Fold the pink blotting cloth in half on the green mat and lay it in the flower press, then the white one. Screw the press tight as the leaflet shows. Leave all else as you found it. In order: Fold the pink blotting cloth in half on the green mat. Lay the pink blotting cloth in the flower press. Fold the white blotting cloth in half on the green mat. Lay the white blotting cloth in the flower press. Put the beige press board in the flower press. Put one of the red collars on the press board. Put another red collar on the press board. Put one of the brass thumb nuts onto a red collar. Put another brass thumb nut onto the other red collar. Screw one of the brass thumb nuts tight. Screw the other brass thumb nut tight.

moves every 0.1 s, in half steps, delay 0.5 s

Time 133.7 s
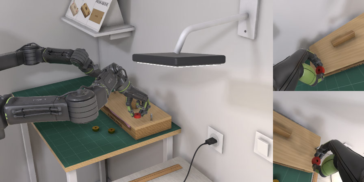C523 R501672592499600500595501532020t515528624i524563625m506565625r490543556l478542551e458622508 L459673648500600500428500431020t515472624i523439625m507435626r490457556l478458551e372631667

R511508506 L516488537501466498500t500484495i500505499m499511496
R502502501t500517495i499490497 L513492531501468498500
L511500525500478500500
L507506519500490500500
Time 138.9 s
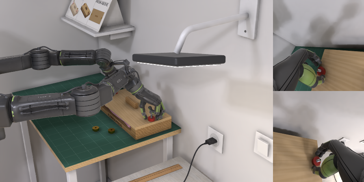C523 R514680598500600500600500503034t515522624i524571625m507572625r490540566l479539559e457626525 L470676669500600500477500403034t515478624i523429626m506428625r490460565l478461559e387631651

R401496501498512499500 L416520448499538502500
R395506501498512499500e499492502 L419522448499538502500
R398510501499512502500 L421520448499536502500
R398512501499512502500 L419520448499536502500e442510532
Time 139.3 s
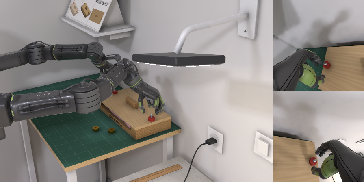C523 R510670598500600500600500502044t515518624i524576625m507577625r490540566l479539559e457621524 L460670662500600500462500407034t515478624i523429626m506428625r490460566l478461559e375629664

R408518501499512502500 L419518448499536502500
R426528501499510502500 L422520450499536502500
R450542500 L433518455499532502500
R474554499 L449512465499524502500
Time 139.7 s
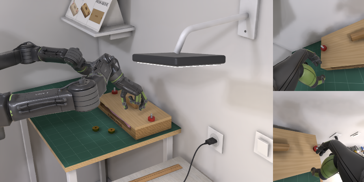C523 R490669599501600500600499493045t515517624i524577625m507577625r490540566l479539559e457619523 L443674652500600501439501421034t515478624i523429626m506428625r490460566l478461559e361633674

R491554498 L468506479499514502500
R497546497502502501500 L486502488
R498530499
R498512499500500500500 L500498497500500500500
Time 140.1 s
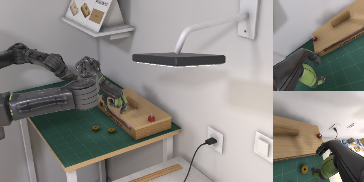C523 R473673599501600500599499486045t515517624i524577625m507577625r490540566l479539559e457621526 L428678642500600501422501437034t515478624i523429626m506428625r490460566l478461559e352635679

hold
hold
hold
hold
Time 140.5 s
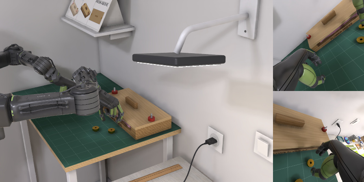C523 R470685599500600500599500485045t515517624i524577625m507577625r490540566l479539559e457628527 L420680637500600500415500447034t515478624i523429626m506428625r490460566l478461559e347636680

R500498497
L501498498
R500498497
hold
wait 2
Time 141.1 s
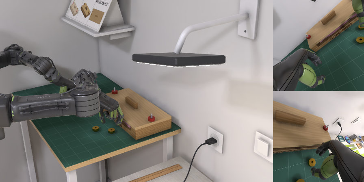C523 R470686599500600500599500485045t515517624i524577625m507577625r490540566l479539559e457628527 L421680637500600500415500447034t515478624i523429626m506428625r490460566l478461559e347636680

R500510497
R500522497e500504503
R500532497
R498534499
R500532497
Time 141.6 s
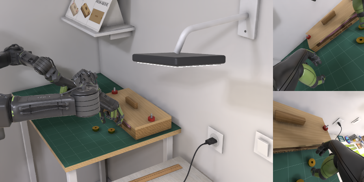C523 R470686599500600500599500485045t515517624i524577625m507577625r490540566l479539559e457628527 L421680637500600500415500447034t515478624i523429626m506428625r490460566l478461559e347636680

R501524498
R500514497
hold
hold
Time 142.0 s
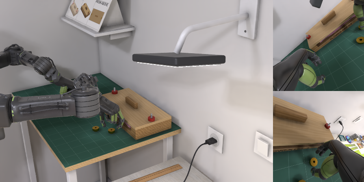C523 R470692599500600500599500485045t515517624i524577625m507577625r490540566l479539559e457630527 L421680637500600500415500447034t515478624i523429626m506428625r490460566l478461559e347636680

Rt500506500i500495500m500495500
hold
Ri500495500m500495500
Rt500504500i500495500m500495500
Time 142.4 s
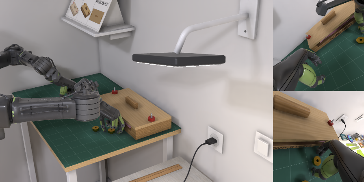C523 R471696599500600500599500485045t515517624i524577625m507577625r490540566l479539559e457632527 L421680637500600500415500447034t515478624i523429626m506428625r490460566l478461559e347636680

R498498499t500504500i500495500m500495500
Rt500504500i500495500m500495500
Rt500504500i500495500m500495500
Rt500505500i500495500m500495500
Rt500499500i500495500m500495500
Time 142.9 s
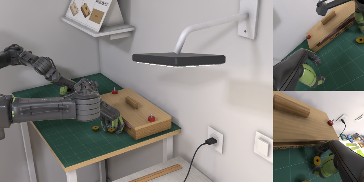C523 R471696599500600500599500485034t515522624i524572625m507572625r490540566l479539559e457632527 L421680637500600500415500447034t515478624i523429626m506428625r490460566l478461559e347636680

Rt500503499i500499499m500499499
Rt500507498i500498499m500498499r500500498l500500498
Rr500500497
Rt500508498l501500497
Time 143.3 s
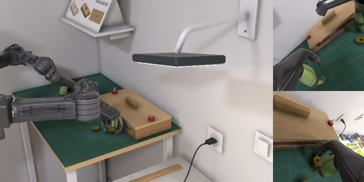C523 R471696599500600500599500485026t515525625i524566625m507566625r490540566l479539559e457632527 L421680637500600500415500447034t515478624i523429626m506428625r490460566l478461559e347636680

Rt501507499i499497500m499497499r500500497
Rr500500497l501501498
Rt501506499i499496499l500501498
hold
